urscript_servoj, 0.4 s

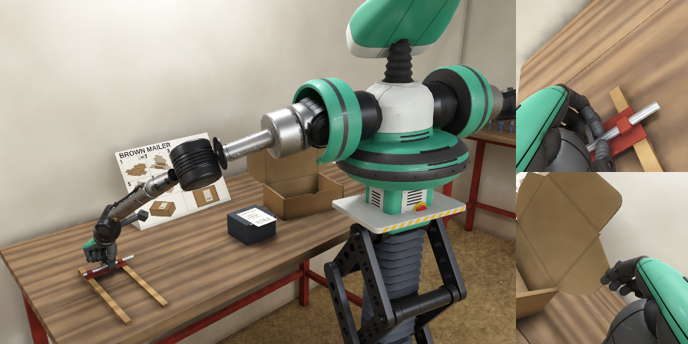R joints 33 80 -49 110 108 -19 -36, 494 -256 1047, 33 27 -90, 70 57 43, 86, tips 15 -4 124, 21 98 125, 4 97 125, -13 98 122, -28 99 105. L joints 14 80 -49 55 134 -22 -43, 362 696 861, -1 0 -100, -96 -28 1, 0, tips 18 -37 106, 19 -55 107, 7 -44 65, -10 -41 57, -21 -40 52. Torso joints 382. Base. Camera -859 766 1559, 86 -39 -34, -42 -91 -3
servoj([0.5760, 1.3950, -0.8512, 1.9201, 1.8901, -0.3229, -0.6335]) # right
rq_move(25) # right
set_thumb([0.015, -0.004, 0.124]) # right
set_index([0.021, 0.098, 0.125]) # right
set_middle([0.004, 0.097, 0.125]) # right
set_ring([-0.013, 0.098, 0.122]) # right
set_little([-0.028, 0.099, 0.105]) # right
servoj([0.2380, 1.3953, -0.8582, 0.9528, 2.3372, -0.3908, -0.7474]) # left
rq_move(255) # left
set_thumb([0.018, -0.037, 0.106]) # left
set_index([0.019, -0.055, 0.107]) # left
set_middle([0.007, -0.044, 0.065]) # left
set_ring([-0.010, -0.041, 0.057]) # left
set_little([-0.021, -0.040, 0.052]) # left
set_torso([0.382])
set_base([0.000, 0.000, 0.0000])

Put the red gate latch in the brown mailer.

servoj([0.5725, 1.3959, -0.8502, 1.9195, 1.8970, -0.3210, -0.6411]) # right
rq_move(26) # right
set_thumb([0.015, -0.003, 0.124]) # right
set_middle([0.005, 0.097, 0.125]) # right
set_ring([-0.013, 0.099, 0.122]) # right
set_little([-0.028, 0.098, 0.106]) # right
servoj([0.3470, 1.4523, -1.0136, 1.0032, 2.3989, -0.3719, -0.7448]) # left
set_thumb([0.019, -0.046, 0.102]) # left
set_index([0.021, -0.047, 0.103]) # left
set_middle([0.007, -0.045, 0.063]) # left
set_ring([-0.011, -0.042, 0.056]) # left
set_little([-0.021, -0.042, 0.051]) # left
